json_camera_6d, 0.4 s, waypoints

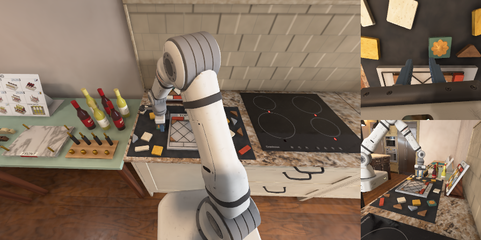R -103 38 810, 0 66 75, -6 -75 66, 32. Base. Camera 1603, 0 -66 -75
{"arm": {"position": [-0.103, 0.038, 0.810], "rotation": [-0.998, 0.050, -0.038, -0.062, -0.753, 0.656], "gripper": 0.032}, "base": [0.000, 0.000, 0.000]}

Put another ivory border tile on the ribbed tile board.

{"arm": {"position": [-0.196, 0.118, 0.749], "rotation": [-0.988, 0.111, -0.105, -0.152, -0.745, 0.649], "gripper": 0.032}, "base": [0.000, 0.000, 0.000]}
